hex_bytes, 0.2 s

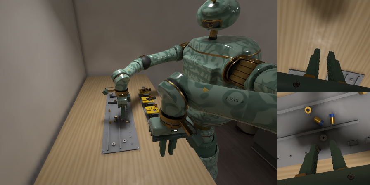R -83 444 591, 1 100 0, -17 0 99, 25. L 92 349 274, 0 100 0, -99 0 -17, 16. Base. Camera 495, 1 47 88, 100 -1 0

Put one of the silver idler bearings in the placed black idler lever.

8087FF83C800800800C53800800800800800800DAE800800800
